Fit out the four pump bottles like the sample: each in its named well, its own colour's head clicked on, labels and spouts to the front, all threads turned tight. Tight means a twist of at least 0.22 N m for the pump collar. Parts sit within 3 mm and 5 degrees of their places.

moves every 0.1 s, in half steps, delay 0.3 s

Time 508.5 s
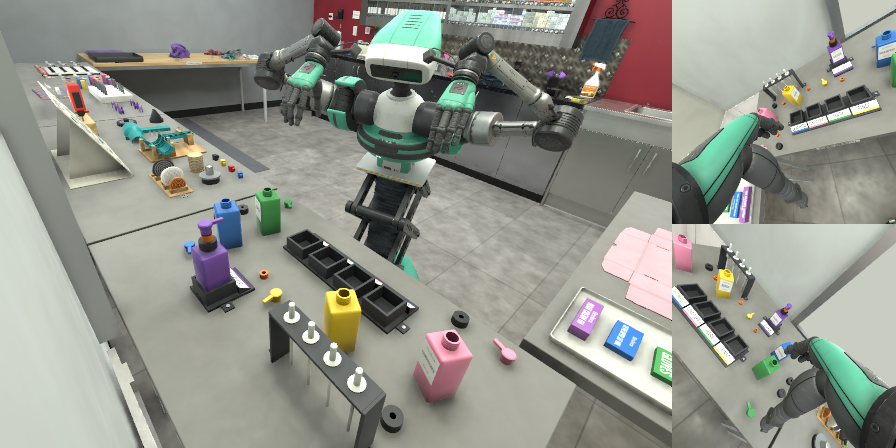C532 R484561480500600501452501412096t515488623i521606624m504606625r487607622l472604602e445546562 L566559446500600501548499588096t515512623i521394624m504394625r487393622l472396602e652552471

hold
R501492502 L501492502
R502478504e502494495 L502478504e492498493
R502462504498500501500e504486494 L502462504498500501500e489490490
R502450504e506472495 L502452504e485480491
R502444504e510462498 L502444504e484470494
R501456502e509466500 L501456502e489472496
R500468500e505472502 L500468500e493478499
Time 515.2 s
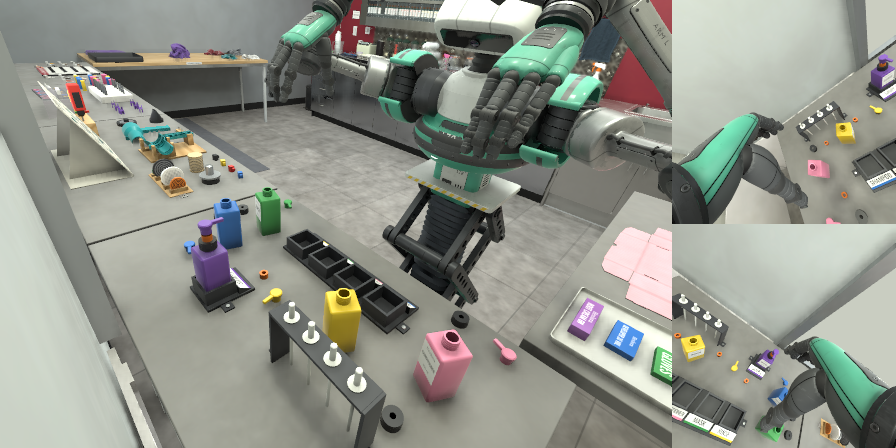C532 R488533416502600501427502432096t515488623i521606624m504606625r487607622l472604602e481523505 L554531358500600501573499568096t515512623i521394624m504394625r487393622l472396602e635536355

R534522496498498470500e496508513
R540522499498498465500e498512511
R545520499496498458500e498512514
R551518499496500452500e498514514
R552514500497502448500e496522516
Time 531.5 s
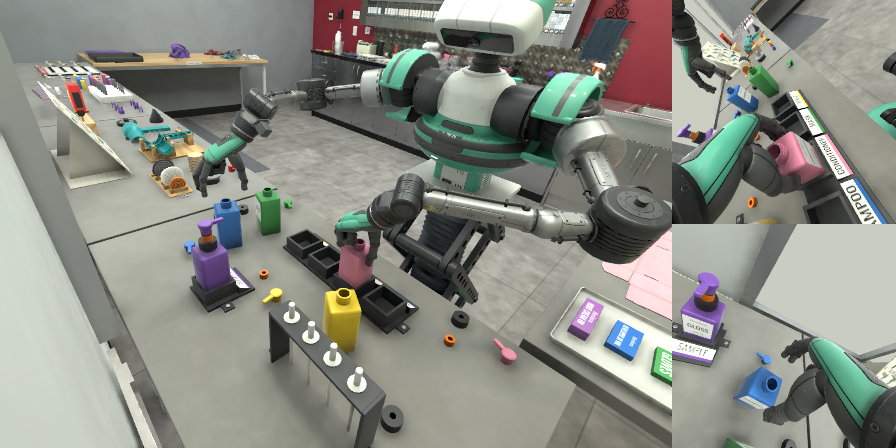C532 R437599436500600500410500457080t515499624i524594625m506594625r490540566l479539560e484555529 L520612399500600501569501428053t515489625i524422625m507421625r490458556l478458551e616560359

R500544500i500495500m500495500 L500488500t500502500i500497500m500497500
R501534501t500504500i500495500m500495500 L500470500t500507500i500492500m500492500r500502502l500501501
R500522500t500504500i500495500m500495500 L501456501i500490500m500491500r500502506l501502505
R500512500t500504500i500495500m500495500 L501444501t500504500m500493500r500501505l500501504
R501506499t500504500i500495500m500495500 L500444500r500500503l501502504
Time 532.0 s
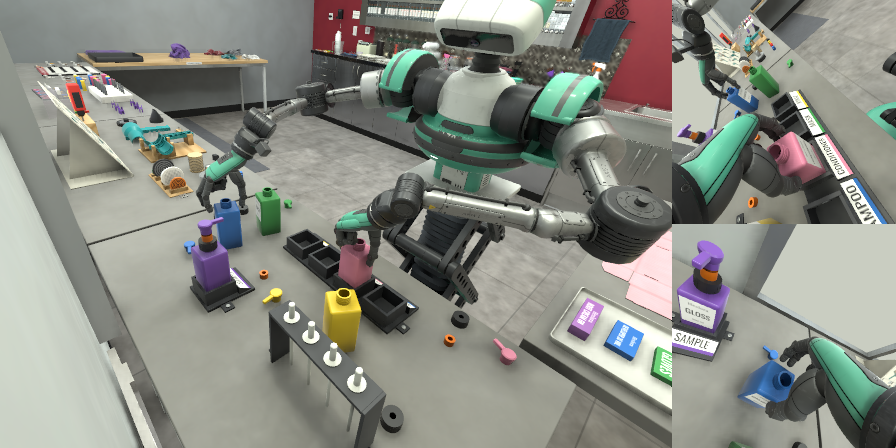C532 R437610436501600501410502457064t515507624i524586625m506586625r490540566l479539560e485559529 L520611399500600501569501428058t515492625i524419625m507418625r490458556l478458551e616560359

Rt500499500i500499500m501500500 L499452501r500500502l501502503
Rt500508500i500497500m500497500r500500499l500500499 L499468501l501501503
Rt501517498i499494499m500493498r500500497l500500497 L500484500t500499500r500500502
Rt502524497i499490499m500490498l501500497 L500494500r500500502
Rt502522497r500500497 Lr500500502l500500502
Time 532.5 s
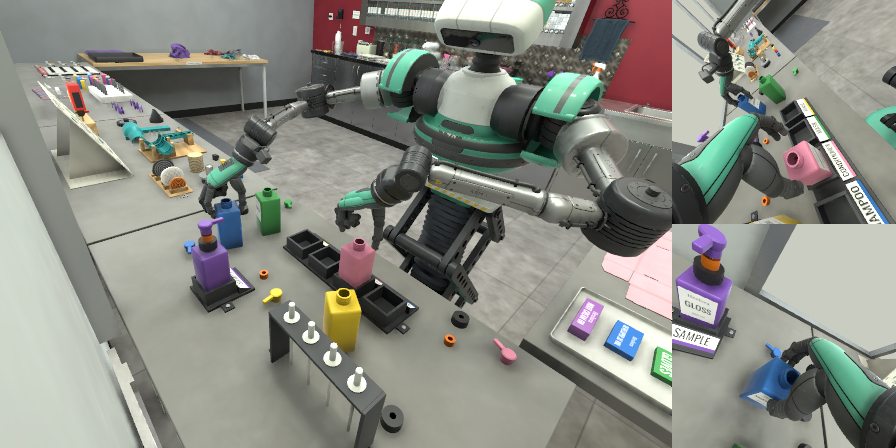C532 R437614436501600501410501457056t515509624i524580625m506580625r490540566l479539560e485560529 L520598399500600501569501428074t515498625i524409625m507409625r490460562l479461556e616555358

Rt501523496i499488498m500488497r500500497l501501497 Lr500500502
R500496500 L500498494t500498500i500503500m500503500r500500502
R507474498r500500497l500500498 L499494475500494500500t500492500i500509500m500508500
R520448491499498499500i499488499r500500497l500500498 L497488448501488501500t500489500i500512500m500512500
R549426475500496500500 L496484411500480503500t500489500i500512500m500512500e527486492
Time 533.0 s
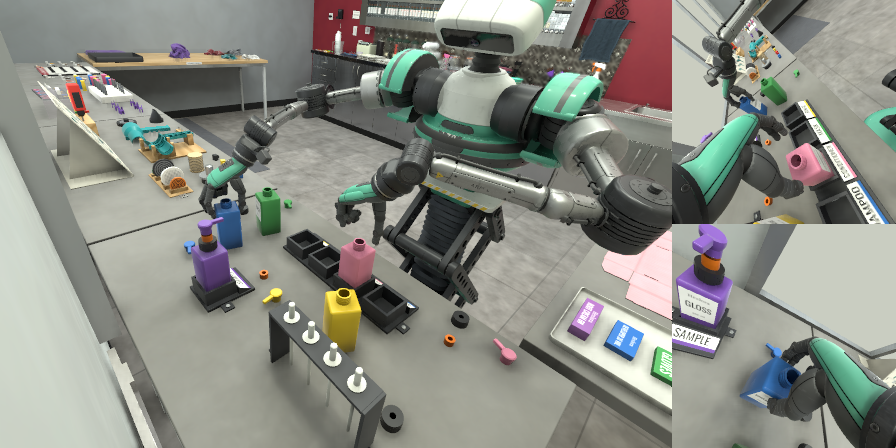C532 R437614436501600501410501457053t515512624i524580625m507580625r490540562l479540556e485560529 L520596399500600501569501428073t515497625i524409625m507409625r490460565l478461560e615555358

R579416457500492500500t502523497r499501498l500501498 L495484380500472503500t500490500i500512500m500512500e529484492
R599414445500490500500 L495484363502468504500t500490500i500505500m500505500e527488495
R606418440500490500500 L494482357502466504500t500492500i500505500m500505500e518490498
R610426439501490499500r500501499l500501498 L494486357500466503500t500499499m500503499e507490498
R613432439501490499500 L493488359500466503500t500493498i499508499m499508498r500499498l501499498
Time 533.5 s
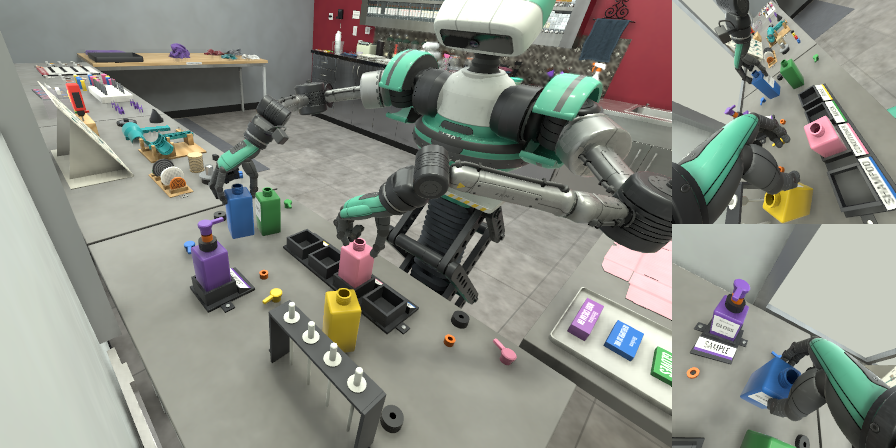C532 R446600431501600500411501455053t515512624i524579625m507580625r490540558l479540553e484558527 L519594382499600502579502438045t515484625i524425625m507424625r490460566l478461560e620552356

R614438437500490500500e492488415 L493490359499468504500t500499500i500501500m500501500r500499500l501500500
R616442436500490500500r500501499e497484407 L493492359499468504500t500492499i499503500m500502500r500500499l500500499
R617450434501490499500e505486395 L493498367500468503500t500501501i500498500m500498501r500501501l500500501
R620456434501490499500e514486392 L494504381500472503500
R621466433500490500500e521476393 L495512412500480503500r500500501
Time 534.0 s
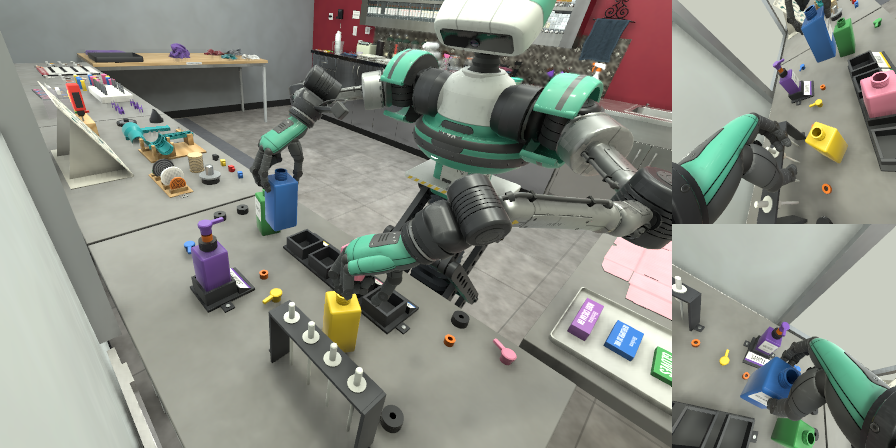C532 R475581415501600500415501447053t515512624i524579625m507580625r490542557l478542551e481555510 L517590344495600502594506465027t515475624i524432625m506432624r490459565l479461559e621550356

R624476430500488500500e523450403 L496514449499488501500
R625496431500488500500e531450406 L498510479497494500500
R623516434499490499500e540460411
R611550440499490499500e543484422
R595580446499492499500e543512436
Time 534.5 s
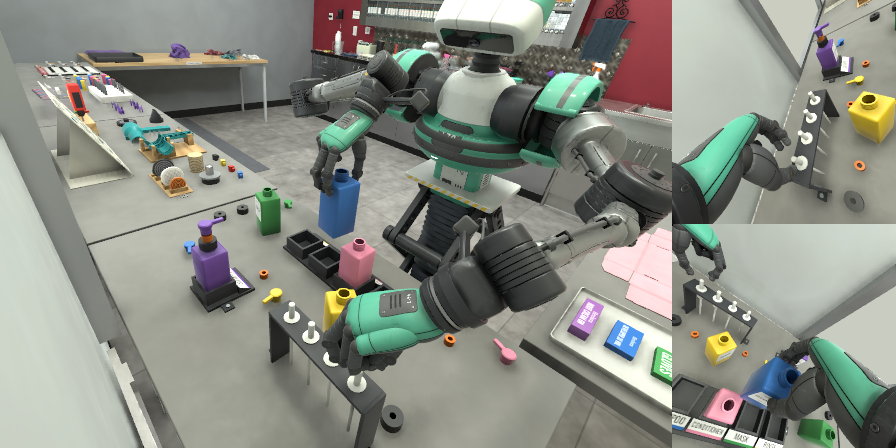C532 R511570395500600501421501438053t515512624i524579625m507580625r490542556l478542551e485548482 L516593316493600502599508487030t515476624i523431625m506431625r490460566l479461560e611549358

R567606461499494499500e536540457
R539614476499496499500e525552479
R518596490e513544495 L499500501
R506564497
R501532501
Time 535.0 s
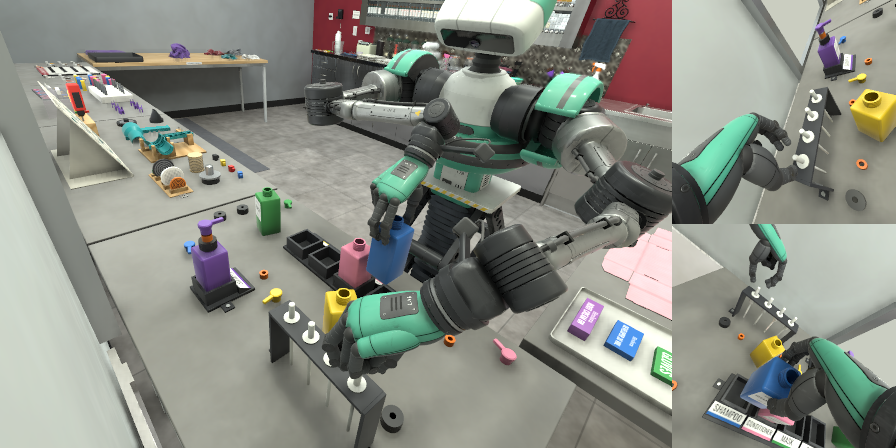C532 R536589381500600501426501433053t515512624i524579625m507579625r490542556l478542551e496547463 L516593316492600501599508487030t515476624i524431625m506431625r490460566l479461560e611549358

hold
hold
hold
hold
R499502501
R500504500499500499500
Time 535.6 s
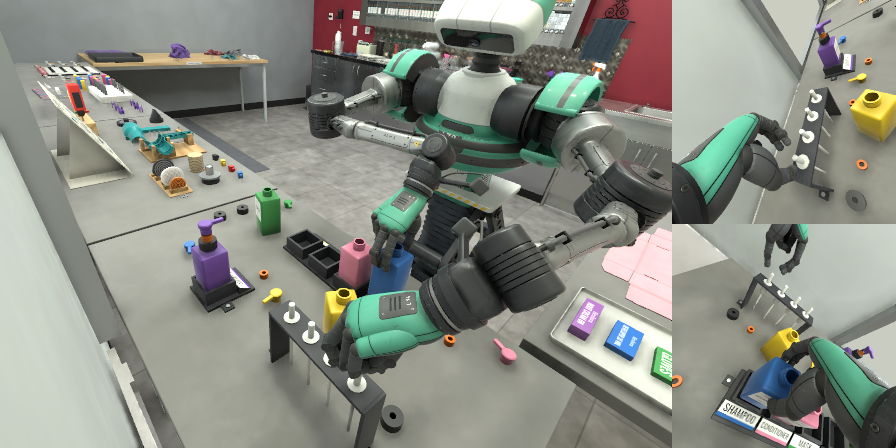C532 R537601381501600500426501432053t515512624i524579625m507579625r490542556l478542551e498553462 L516593316493600501599508487030t515476624i524431625m506431625r490460566l479461560e611549358

R500506500
R500508500499500499500
R500510500
R500512500
R500512500
R501512501
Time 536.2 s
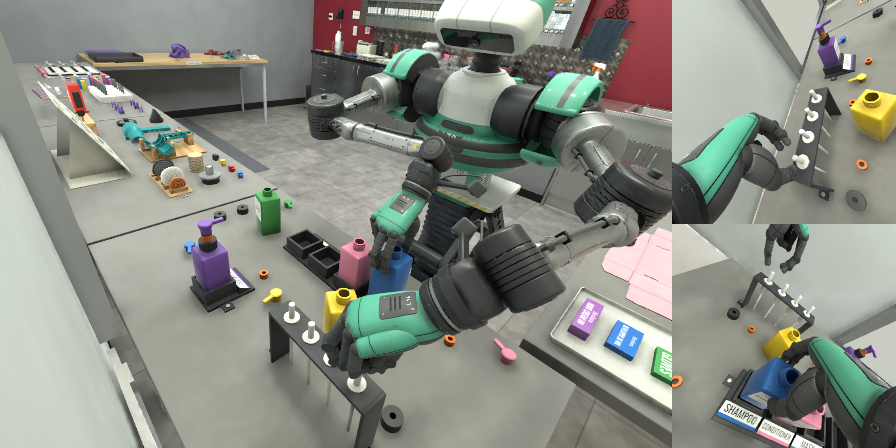C532 R537602380502600499426501432053t515512624i524579625m507579625r490542556l478542551e497554463 L516593316493600501599508487030t515476624i524431625m506431625r490460566l479461560e611549358

R501510501
R500510500
R500510500
R500510500
R500510500
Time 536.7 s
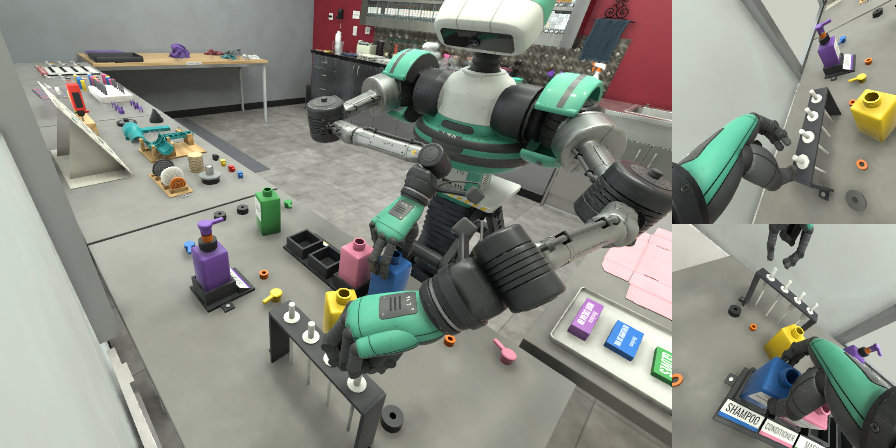C532 R537606380502600499426501432053t515512624i524579625m507579625r490542556l478542551e498556463 L516593316493600501599508487030t515476624i524431625m506431625r490460566l479461560e611549358

R500512500
R500512500
R500512500
R500510500
R501510501
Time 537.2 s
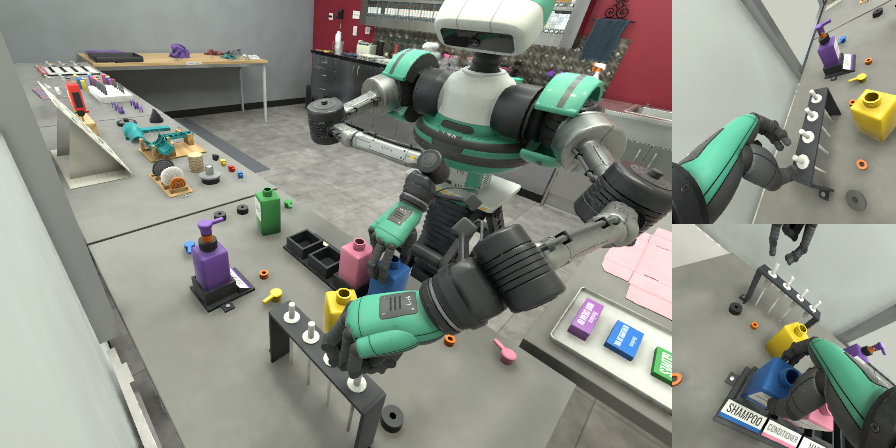C532 R537609380502600499426501432053t515512624i524579625m507579625r490542556l478542551e498557463 L516593316492600501599508487030t515476624i524431625m506431625r490460566l479461560e611549358

R501506501t503523496m499489498r500501500
R499502501
hold
R500500500
Rt501522497i500489499 Lt500499500i500499500
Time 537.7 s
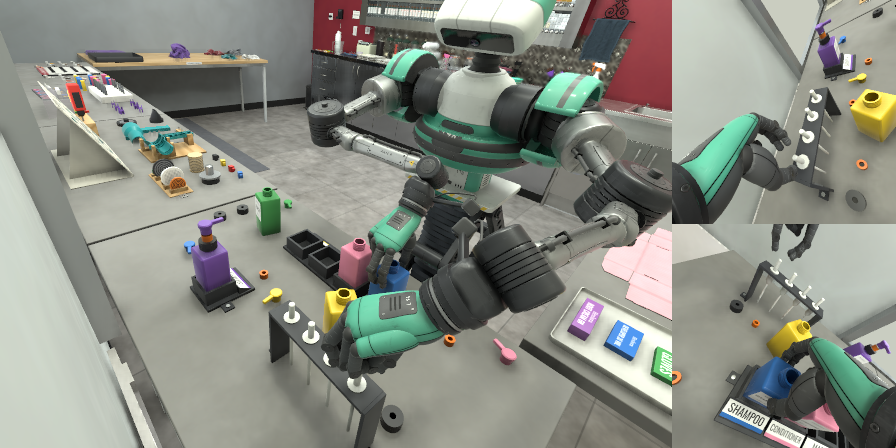C532 R537611380502600499426501432053t516512624i524579625m506579625r490543556l478542551e498559464 L516593316493600501599508487030t515476624i524431625m506431625r490460566l479461560e611549358

Rt501511499i500495499m500495499 L499506501501500501500t500494500i500504500m500505500
Rt500499500i499500500m501500500 L497514500500500503500i500504500
Ri500501500m500501500 L497524500t500495500m500505500
Rt500499500i500502500m500502500 L499530499t500496500i500504500m500505500
R500498500t500499500i500502500m499502500 L500528500t500496500m500505500
R500492500t500497500i500503500m500503500 L500520500t500496500i500504500m500505500
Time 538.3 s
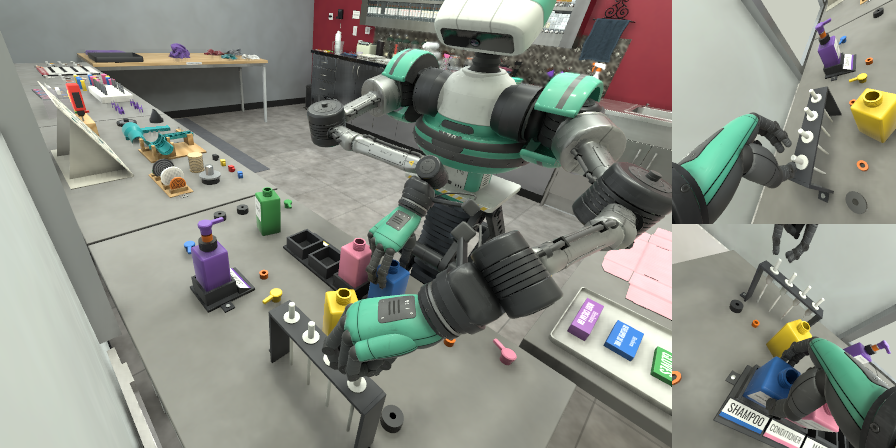C532 R537611380502600499426501432055t516510624i524580625m507580625r490543556l478542551e498559464 L515595316491600501599509487021t515471624i524434625m506435625r490460566l479461560e611550358

R500478500t500492500i500509500m500509500r500500503l500499501 L500514500t500496500i500504500m500505500
R501460501t499494500m500509500r500498506l500498505e496478496 L500508500t500496500i500504500m500505500
R500448500i500506500r500499504l500498504e494472495 Lt500495500i500504500m500505500
R500442500r500497504l501499506e496472496 Lt500495500i500504500m500505500
R501448501r500498504 Lt500501500i500504500m500505500
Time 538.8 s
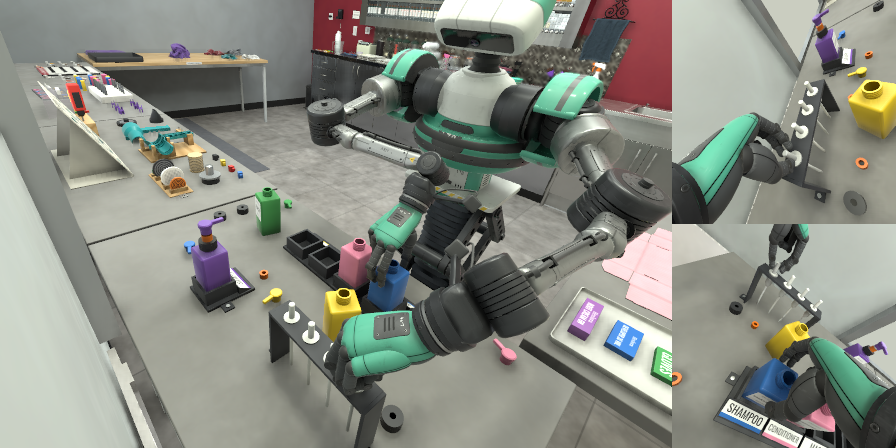C532 R537608380502600499426501432068t516504624i524587626m506587625r490543558l478541551e498558463 L515601316491600501599509487009t515465625i524439625m506442625r490460566l479461560e610553359

R501460501l501500504 Lt500498499i500501500m500501500
R500480503l500500502 Lt501493498i499502499m500501499r500500498l500500499
R500492500r500501502 L500500500t501491497m500501498r500500497l500500497
Lt501492498i499503499r500500497l501500497
Lr500500497
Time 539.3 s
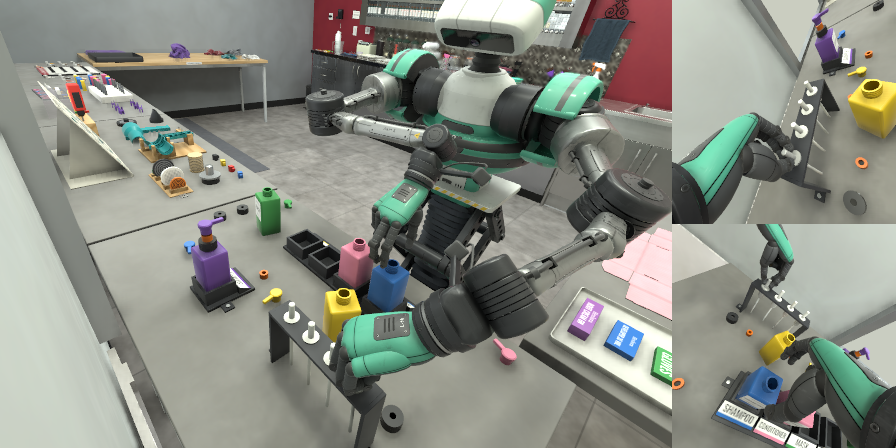C532 R537596381502600499426501432074t515502624i524591626m506591625r490540565l479539559e497552462 L515601316491600501599509487002t515463625i524443626m506448625r490460566l479461560e610553359

Ri500501500m500501500 Li499505499m500501500r500500497l501499498
R485498513500508500500t500496500i500504500m500505500 L500480500t501495498i499505498r500500497l500500498
R466496534500522500500i500504500 L500448500l500500498
R438496563501542501500m500503500 L500406503
R415496587503558500500e459478552 L500370503r500499498l500499498
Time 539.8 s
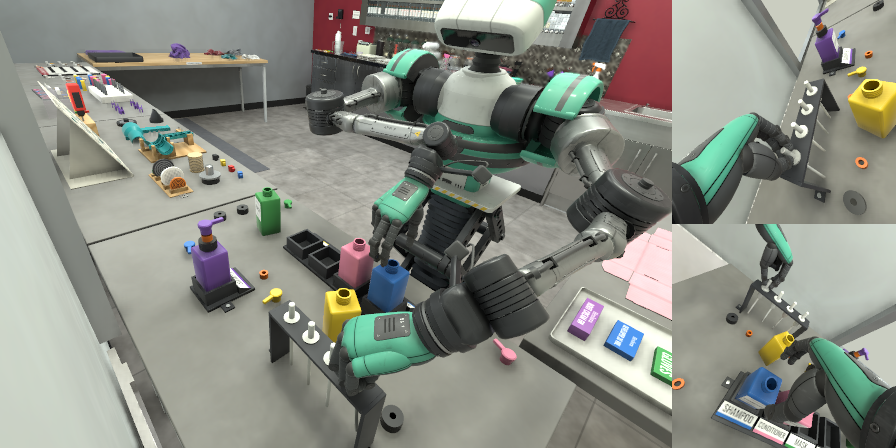C532 R537595381502600499426501433075t515502624i524592626m506592625r490541566l479539559e497552462 L515601316491600501599509487000t515460624i523441626m506449624r490460561l479460556e610553359

R398496602503568500500e450436565 L502364507e496438496
R390496608503574500500e454410572 L505384513500502500500e496446496
R389496612503576500500e464404576 L515416542501512499500e518468495
R390496611503576500500e475406579 L528444584501526499500r500499499e548490490
R390496611506576500500e487408575 L539464619500538500500
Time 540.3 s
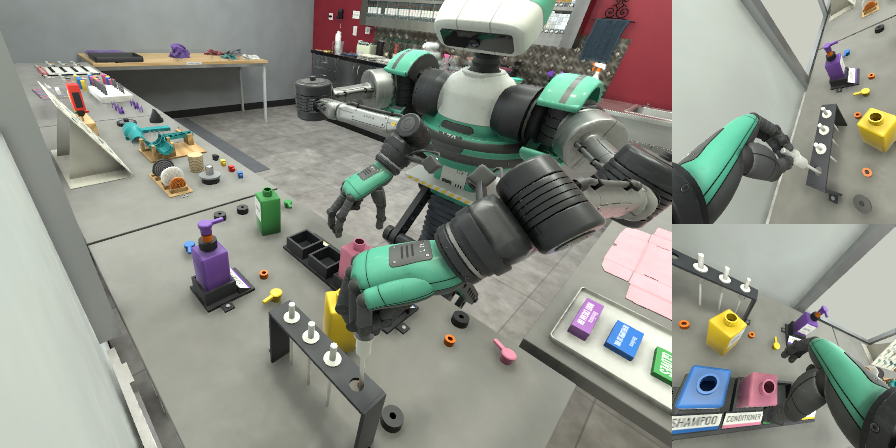C532 R516595401502600499404501473082t515498624i524595626m506596625r490541566l479539559e489547474 L515573317491600501599509487000t515461624i523442625m506450624r490459559l478459553e610543357

R390498611504576498500e491436577 L548478639500544500500
R389500609503576500500e488478582 L548488647501546499500
R387504611503576500500e488506585 L547492649501546499500
R390510608503574500500e492516575 L545504647503546497500
R397514601503570500500e496520565 L545510642501544499500
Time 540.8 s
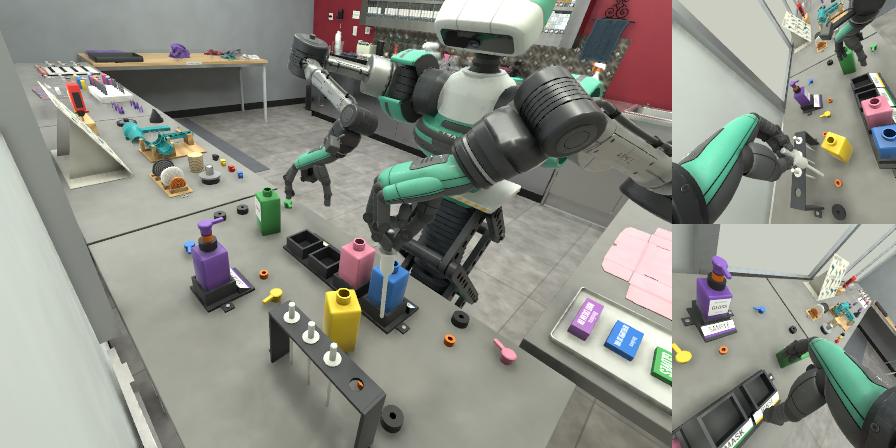C532 R487594429502600499409502541082t515498624i524595626m506596625r490541566l479539559e482525495 L524560343492600503591509459000t515461624i523442625m506450624r490458558l479459553e622540355

R419520580504554501500e498518545 L539518616503536500500
R446522554504536501500 L526522577503524500500
R472518526501520501500 L514520541504514498500
L505512515
hold
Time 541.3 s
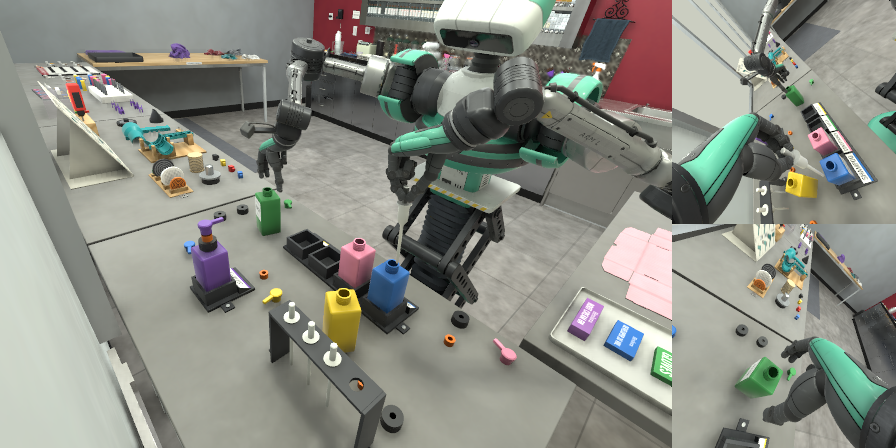C532 R462598455502600500446500584082t515498624i524595626m506596625r490541566l479539559e480528514 L535562378493600505571508430000t515461624i523442625m506450624r490458558l479459553e632542355

hold
hold
L503504497504500504500
L504510496507500510500
L505510494507500510500
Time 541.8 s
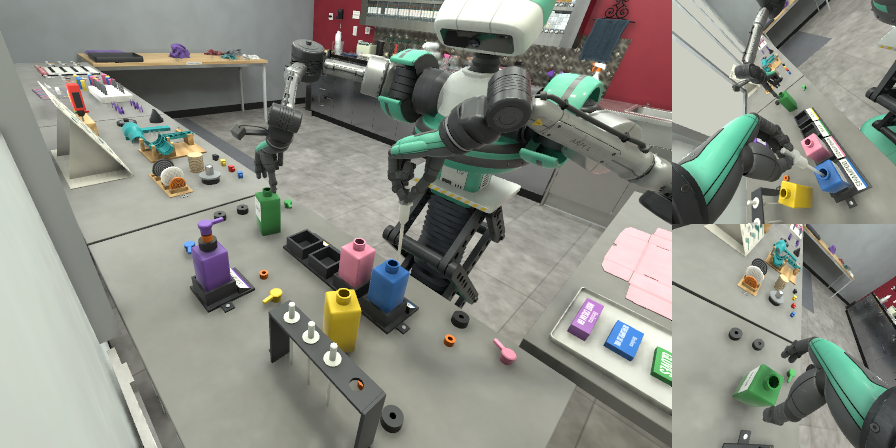C532 R460600457501600501451500587082t515498624i524595626m506596625r490541566l479539559e480530515 L536564381494600507568509427000t515461624i523442625m506450624r490458558l479459553e632544355

L504512496507500507500
L501526499
L500542500
R499500501 L500558500
L500570500
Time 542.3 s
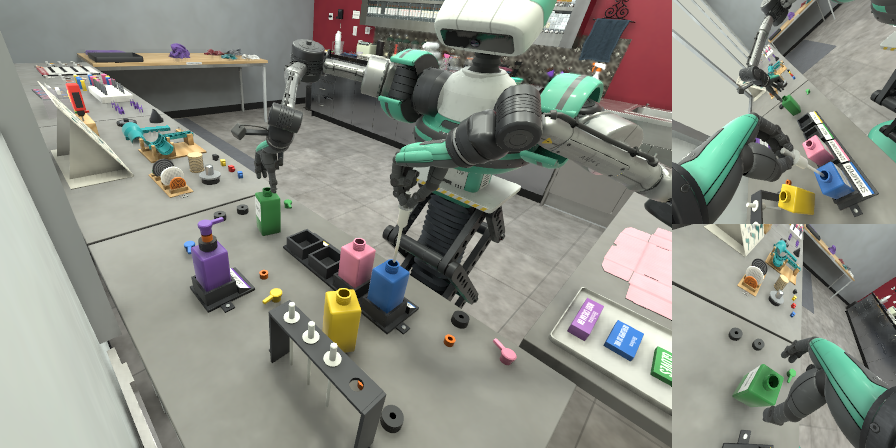C532 R460600456501600501451500587082t515498624i524595626m506596625r490541566l479539559e480530515 L537566380488599512567517428000t515461624i523442625m506450624r490458558l479459553e636546356

L500572500t502495499
L500566500
L501554499e506510503
L500542500e504506501
L499534499e501508501
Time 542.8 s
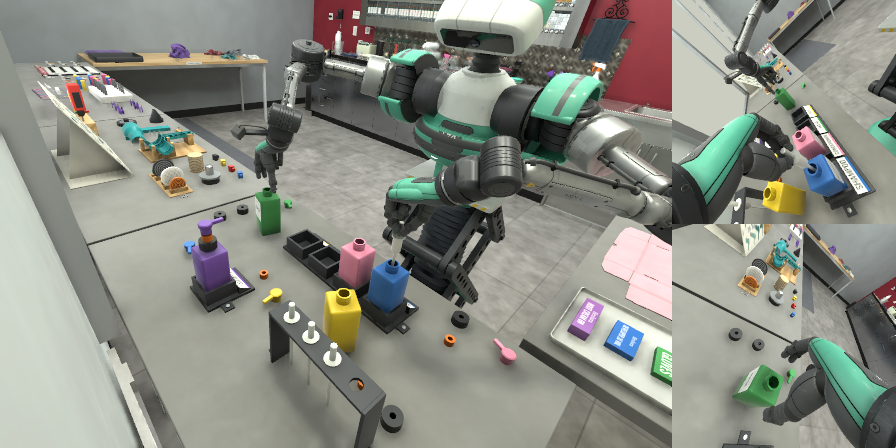C532 R459600457501600501451500587082t515498624i524595626m506596625r490541566l479539559e480530515 L537584380488599513567517428000t515461624i523442625m506450624r490458558l479459553e639551357

L500534500e503510503
L500530500
L501526501
L500520500
L500514500
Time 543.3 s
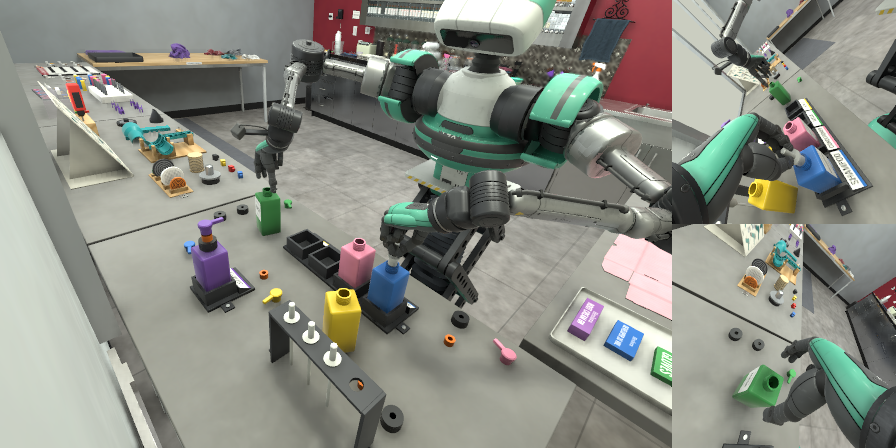C532 R459600457501600501451500587082t515498624i524595626m506596625r490541566l479539559e480530515 L537595380488598513567517428000t515461624i523442625m506450624r490458558l479459553e640554357

hold
hold
hold
R500510500t500505500i500496500m500495500 Lt501497499i500503499
R499520501499500501500 Lt500501500i500501500
R499534501t500505500i500496500m500495500 Li500499500m500499500
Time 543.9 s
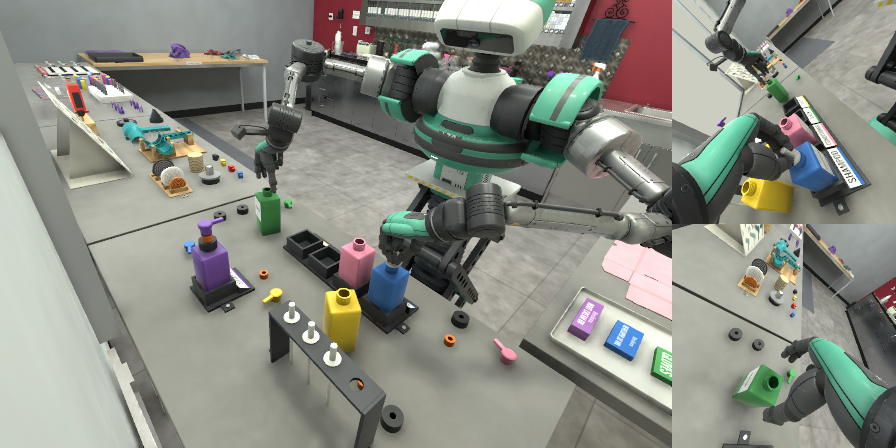C532 R459600457501600501451500587082t515498624i524595626m506596625r490541566l479539559e480529515 L537599380488598513567517428000t515461624i523442625m506450624r490458558l479459553e640556358

R499542501t500505500i500496500m500495500 Lt500502500i500498500m500498500
R500542500t500505500i500496500m500495500 L500498500t500502500i500497500m500497500
R500538500t500505500i500496500m500495500 L500492500t500503500i500497500m500496500
R500528500t500505500i500496500m500495500 L500480500t500509500i500492500m500488501r500500502l500500502
R500518500t499505500i500496500m500495500 L500470500i500494500m500489501l500501504
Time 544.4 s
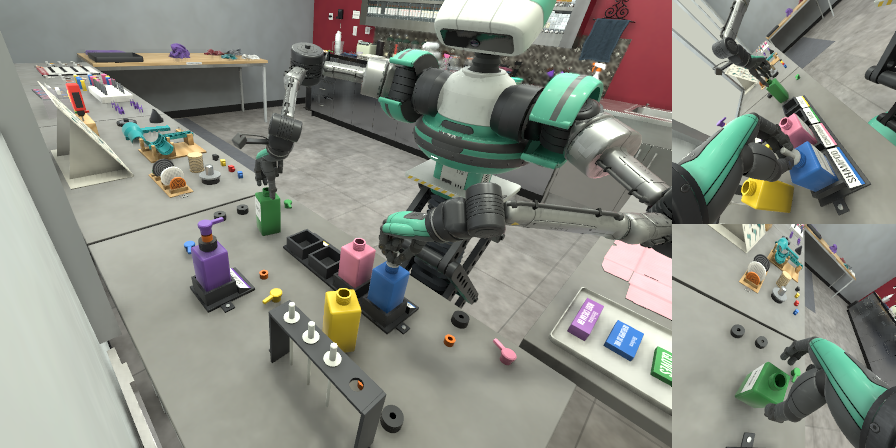C532 R459606457500600500451500587071t515504624i524590626m506589625r490541566l479539559e480532515 L537599380488599512567517428002t515462624i524440625m506449624r490458558l479459553e640556358

R500510500t499504500i500496500m500495500 L500464503i500498500m500491501r500501506
R501506501t500504500i500496500m500495500 L501464501l500500503
R501502501499500499500t500499500i500495500m501500500 L500470500i500502500r500501505l500500502
Ri500495500m500501500 L500478500r500500502
Rt500504500i500499500m500498500 Lr500500502l501500501
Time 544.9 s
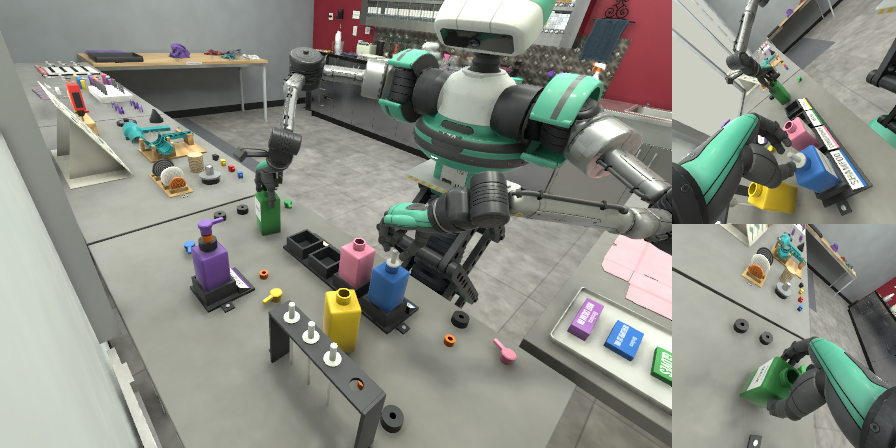C532 R459613457500600500451500587057t515511624i524583626m506582625r490541566l479539559e479535513 L537593380488598512567517428021t515471624i524433625m506436625r490459561l478460556e640554357

Rt501514499i499496500m500493499r500500498l500500498 L500496500l501500501
Rt502523497i499493499m500490498r500500497
Rt502523497i499490499m500489498l501500497 Ll500501501
R501496499500498500500t501523496i499488498m500487497r500500497 L497500497500498500500t500503500i500497500m500497500
R504474496500492500500r500500497l501501498e502484504 L487498479500482497500t500505500i500495500m500496500
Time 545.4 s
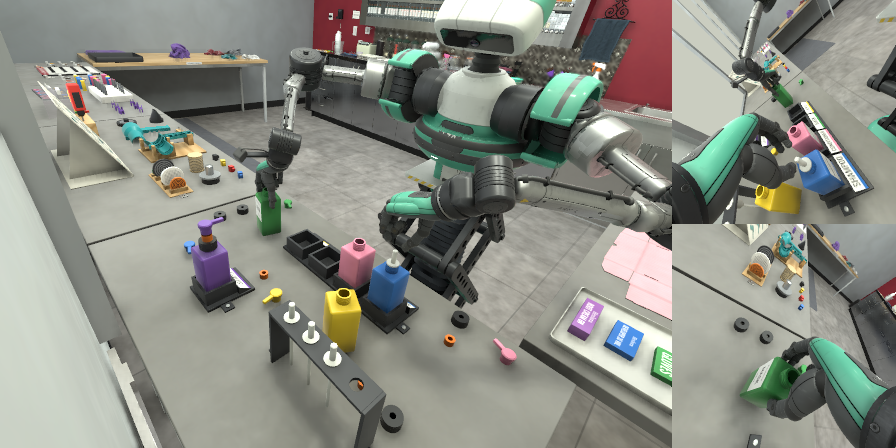C532 R459613457501600499451501587055t515511624i524581626m506580625r490541566l478539559e480535514 L537588380488599512567517428022t515472624i524435625m506435625r490460566l479460559e639553357

R510450493500480500500l500500498e503474511 L476496455500460494500t500504500i500496500m500496500
R523444481499452501500r500500497l500500498e505470521 L461494428500432492500
R537450469499424501500 L451494407501412490500
R544460462499408501500r499500497l500501498 L442492396500402492500
R546470460499404501500 L439494393498398493500e463478493
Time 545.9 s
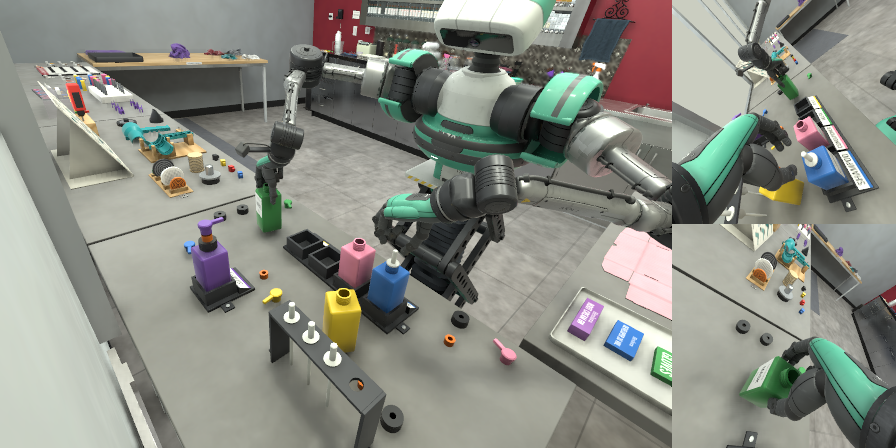C532 R460610456501600499447501585053t515512624i524580625m507580625r491541562l479540556e480532515 L535588377489599511574516434028t515475624i524431625m506431625r490460566l479461560e639552357

R546476460499402501500e510488539 L439498390497398494500e446478493
R546480460500402500500m499488497r500501498l500501498e511492544 L439500390496398496500
R547484459500404500500e510502548 L440506394493400499500
R547486459497404500500e513508548 L446514403492408500500
R544488459497402500500r500502499e514506546 L460520429493430502500
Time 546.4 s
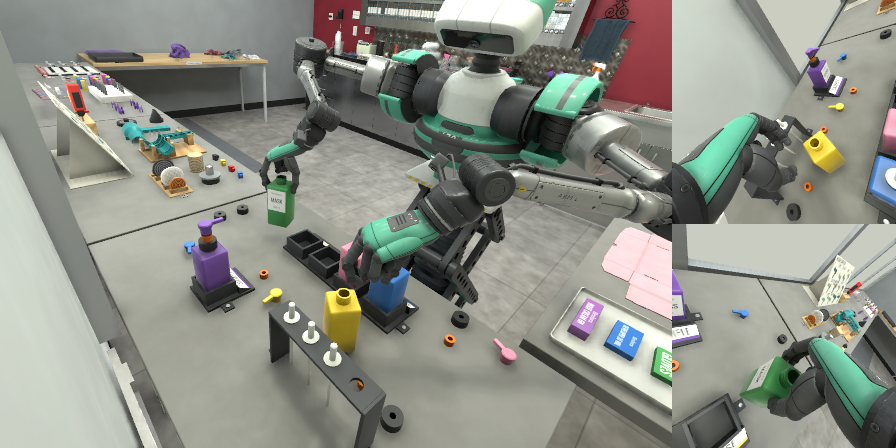C532 R471599446501600500402501518053t515512624i524580625m507580625r490540558l478541553e482528524 L519588348492600503598507519031t515476624i524430625m506430625r490460566l479461560e631548355

R544490459499402499500 L476524455494456500500
R547492459499402499500 L489518479497478500500
R547492459496402499500 L498508493
R547496459497404497500
R544498459499404499500e494488475
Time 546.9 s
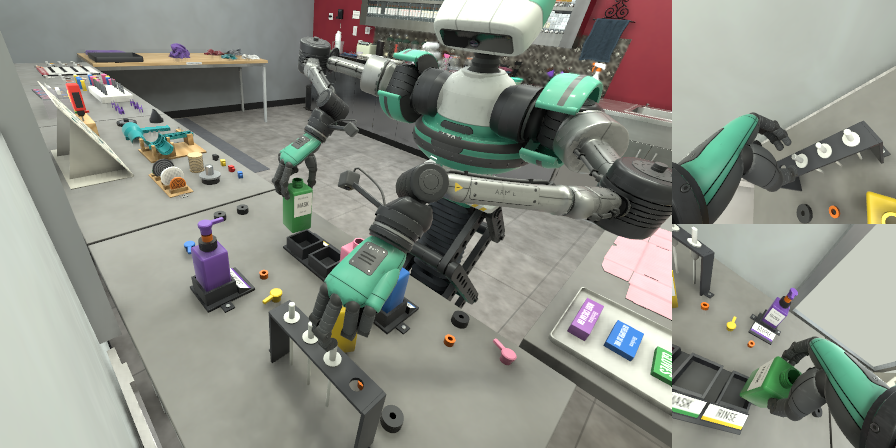C532 R482595436500600501419501441053t515512624i523580625m506580625r490542556l478542551e485528534 L508591328494600495565507575031t515476624i524430625m506430625r490460566l479461560e612547357

R543500458499404499500e487484458
R541502459497406497500e483510448 Le500498500
R541506459497410497500e480526440
R540516463497414497500e482528426
R533522471497432497500
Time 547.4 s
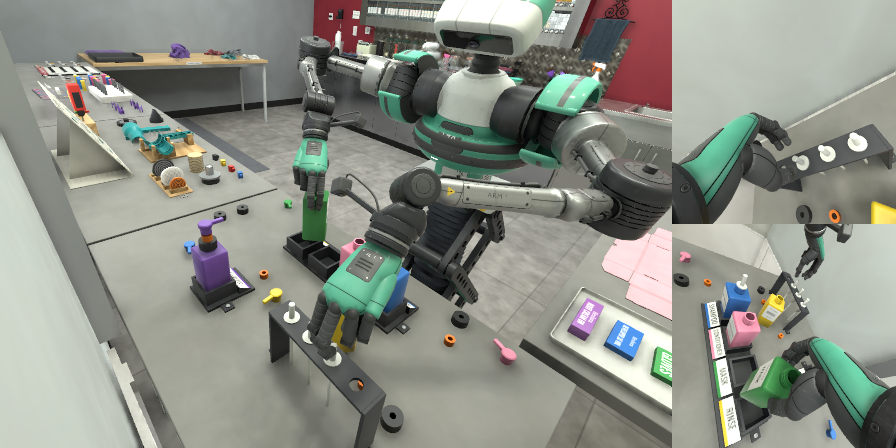C532 R496595425500600501505501400053t515512624i523580625m506580625r490543556l478542551e484527531 L507593326495600494561508579031t515476624i524430625m506430625r490460566l479461560e610548357

R522522480499454499500
R513520493500478500500
R503504497499492499500
hold
hold
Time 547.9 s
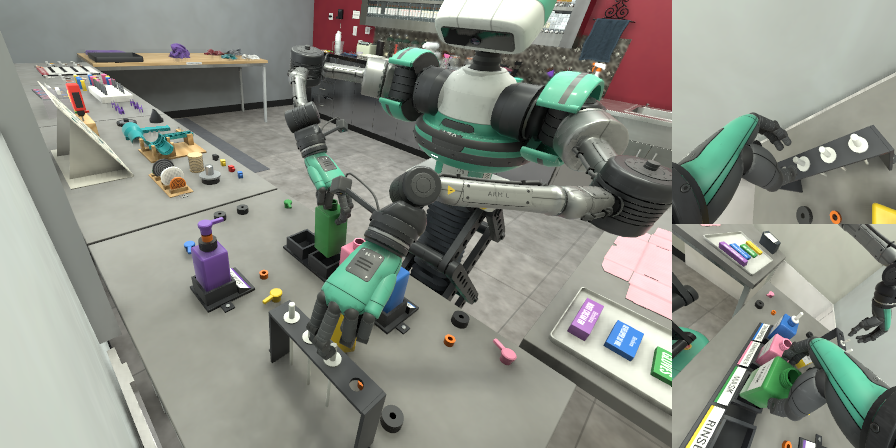C532 R505599416501600500566500425053t515512624i523580625m506580625r490543556l478542551e480533514 L507593326495600494561508579031t515476624i524430625m506430625r490460566l479461560e610547358

hold
hold
R500504500500500503500
R499508499502500504500
R497510500502498504500
R497510500502498504500
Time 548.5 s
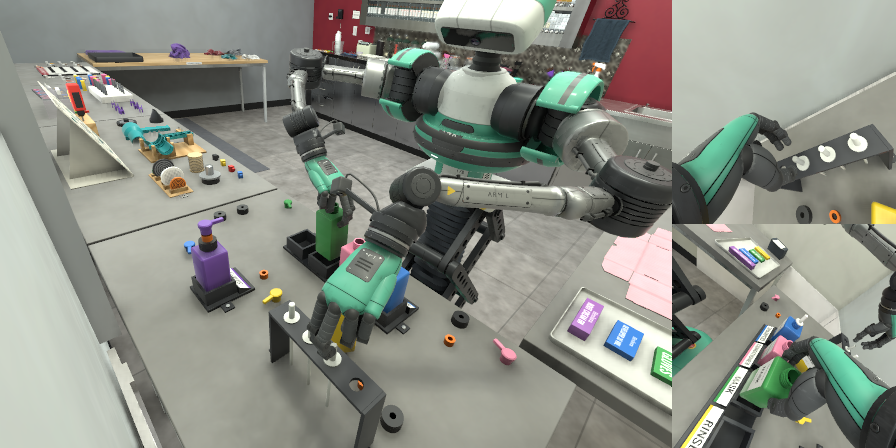C532 R506600416501600500568499427053t515512624i523580625m506580625r490543556l478542551e480534513 L507593326495600494561508579031t515476624i524430625m506430625r490460566l479461560e610547358

R499512501502500504500
R500512500
R500510500
R500510500
R500510500
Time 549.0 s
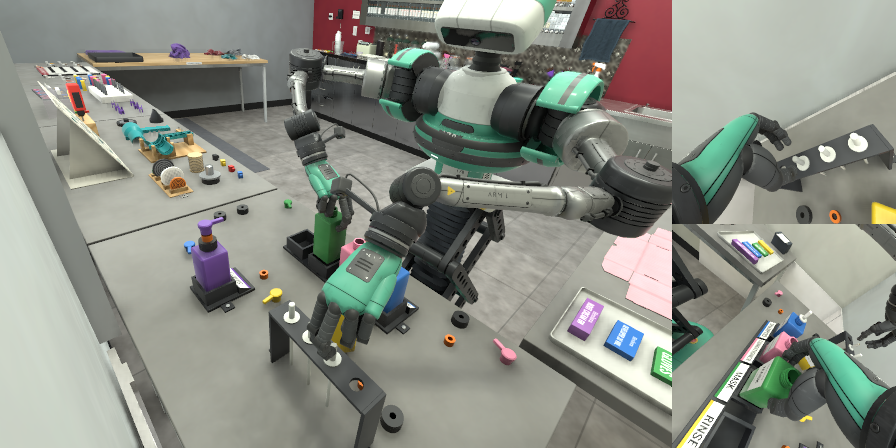C532 R505603416498600501569502428053t515512624i523580625m506580625r490543556l478542551e480535512 L507593326495600494561508579031t515476624i524430625m506430625r490460566l479461560e610547358

R500510500
R500510500
R500512500
R500512500
R500510500
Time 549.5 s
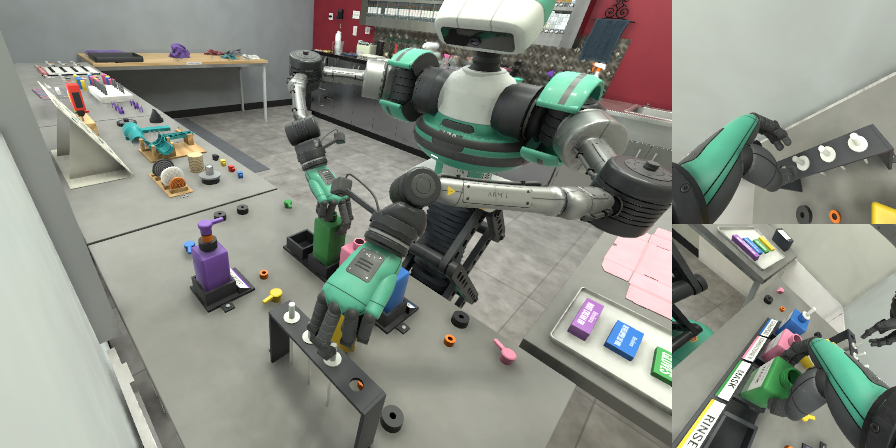C532 R505606416497600501569503427053t515512624i523580625m506580625r490543556l478542551e479536512 L507593326495600494561508579031t515476624i524430625m506430625r490460566l479461560e610547358

R500510500
R500510500
R500512500
R500512500
R501510501e499498499
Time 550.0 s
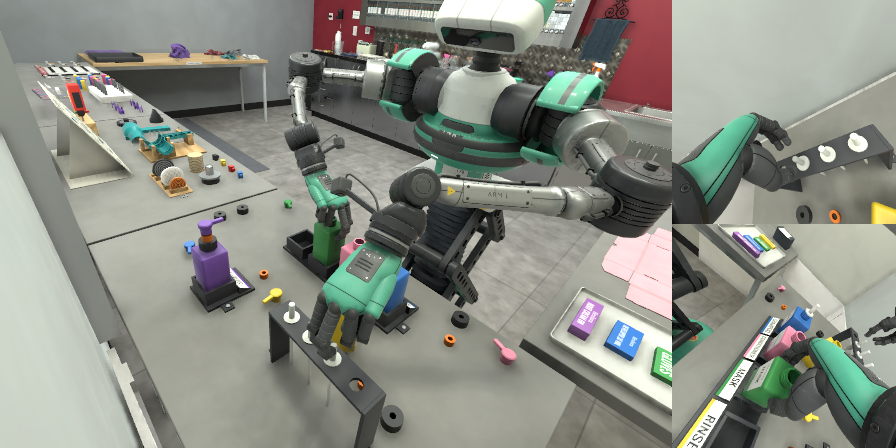C532 R505609416497600501569503428053t515512624i523580625m506580625r490543556l478542551e479537511 L507593326495600494561508579031t515476624i524430625m506430625r490460566l479461560e610547358

R501510501e499496499
hold
R500500500 L500500500
hold
hold
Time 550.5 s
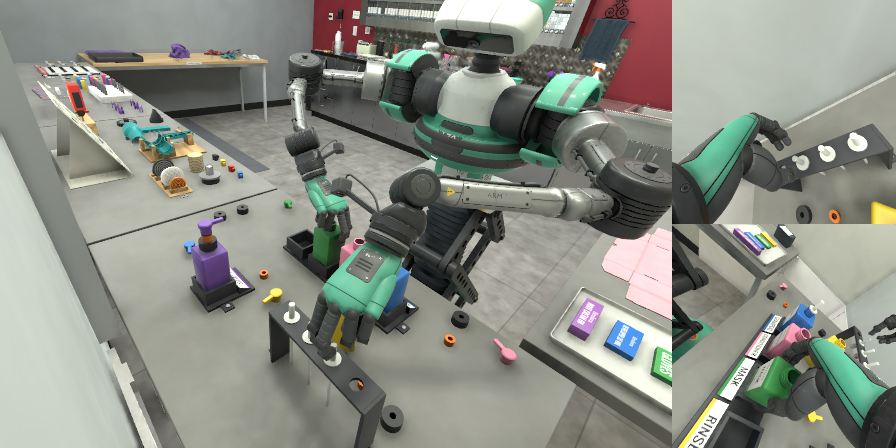C532 R505612416497600501569503428053t515512624i523580625m506580625r490543556l478542551e479538511 L507593326495600494561508579031t515476624i524430625m506430625r490460566l479461560e610548357

hold
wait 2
Rt501520497i500491499m500490498 L499508501t500498500i500502500m500502500
Rt500508500i500496500m500496500 L497516500t500495500i500505500m500505500
Rt500499500i500501500m500501500 L497524500500500497500i500505500m500505500
R499500501t500499500 L500526500t500496500i500505500m500505500
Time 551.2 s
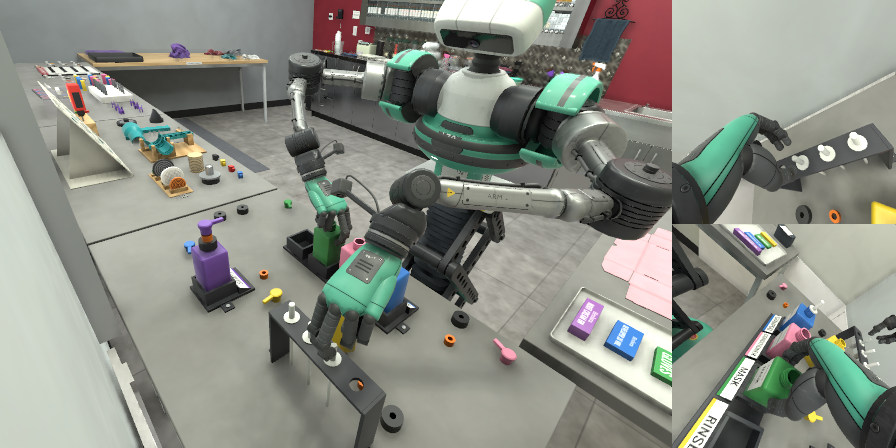C532 R505612416497600501569503428053t515512624i523580625m506579625r490543556l478542551e479538510 L507594326495600494561508579031t515476624i524430625m506430625r490460566l479461560e610548357

R499496501t500499500i500502500m500502500 L500522500t500496500i500505500m500505500
R500488500t500498500i500502500m500502500 L500516500t500496500i500505500m500505500
R500470500t500496500i500504500m500505500 L500510500t500496500i500505500m500505500
R501454501t500492500i500509500m500509500r500499502l500499501 L500506500t500496500i500505500m500505500
R501444501t500494500r500498506l501498505 Lt500496500i500506500m500505500
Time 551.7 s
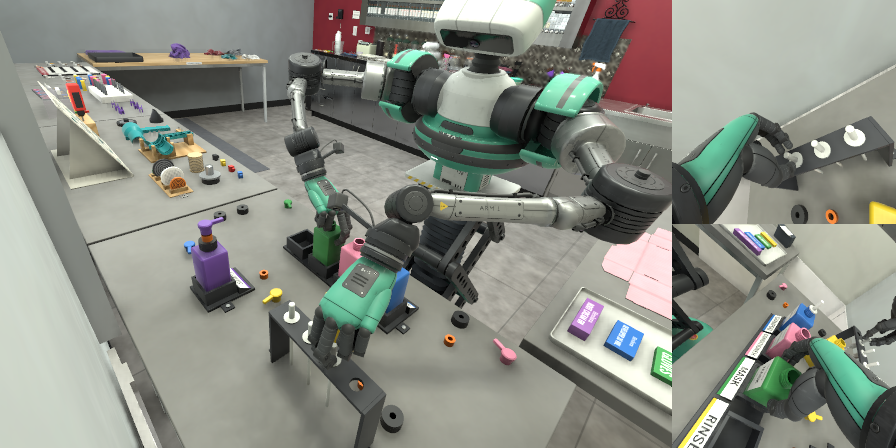C532 R505612416497600501569503428057t515510624i524582625m506582625r490543556l478542551e479538511 L507600326496600494561507579016t515469624i524438625m506438625r490460566l479461560e610550358

R500444500r500499505l500499504 Lt500496500i500506500m500505500
R500454500i500501500r500499503l500499503 Lt500496500i500506500m500505500
R501466501r500498503l501498503 Lt500499499i499502499m500501499
R501484501r500498504 Lt501495498i499503498m500501498r500500498l500500499
Rr500499503l501499502 Lt501494498r500500497l501500497
